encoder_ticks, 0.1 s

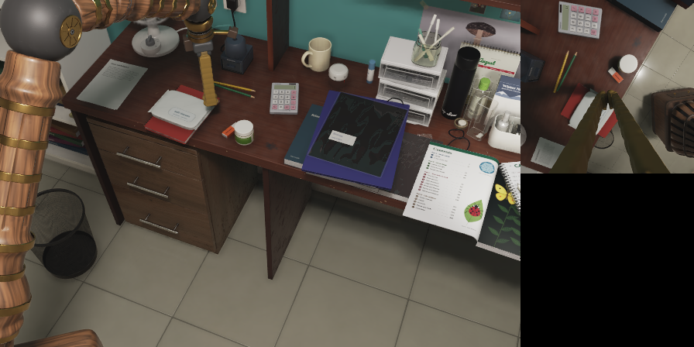R joints -53 38 86 -1 56 54, 592 763 120, 0 -1 -100, -1 -100 1, 0. Camera 492 -485 1276, 12 62 -77, 97 -23 -4
1442,2483,3023,2042,2688,2667,0

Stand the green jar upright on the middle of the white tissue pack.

1448,2481,3024,2042,2689,2712,40
